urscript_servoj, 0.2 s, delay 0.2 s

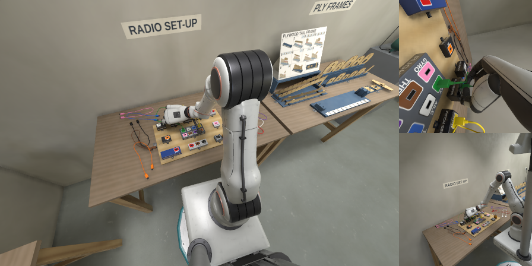R joints 0 22 126 -63 -54 2, 630 171 50, 67 14 -73, -5 99 15, 0, tips 21 54 153, 26 82 156, 9 64 90, -15 61 80, -31 59 73. Torso joints 508. Base. Camera 10 139 715, 57 -14 -81, -25 -97 0
servoj([-0.0025, 0.3833, 2.1910, -1.1010, -0.9444, 0.0276])
rq_move(255)
set_thumb([0.021, 0.054, 0.153])
set_index([0.026, 0.082, 0.156])
set_middle([0.009, 0.064, 0.090])
set_ring([-0.015, 0.061, 0.080])
set_little([-0.031, 0.059, 0.073])
set_torso([0.508])
set_base([0.000, 0.000, 0.0000])

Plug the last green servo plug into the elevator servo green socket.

servoj([0.0030, 0.4076, 2.1872, -1.0837, -0.9625, 0.0121])
rq_move(242)
set_thumb([0.026, 0.045, 0.155])
set_index([0.026, 0.086, 0.157])
set_middle([0.009, 0.062, 0.105])
set_ring([-0.014, 0.058, 0.089])
set_little([-0.030, 0.055, 0.083])
set_base([0.000, 0.000, -0.0001])
